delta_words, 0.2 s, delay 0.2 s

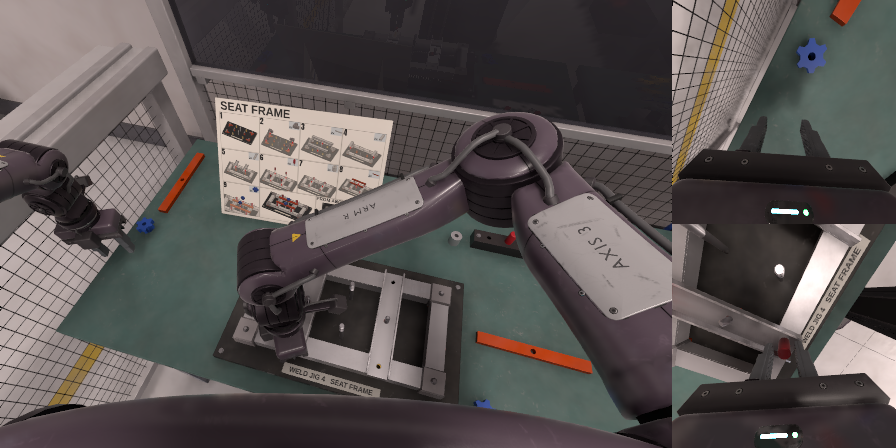R -80 643 169, 0 100 0, 26 0 -97, 29. L -514 669 382, 0 100 1, 98 0 18, 47. Base. Head 3 56. Camera 714, 0 83 56, 100 0 0

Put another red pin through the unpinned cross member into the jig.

R right 1 up 18 open 13 L right 0 B500500500
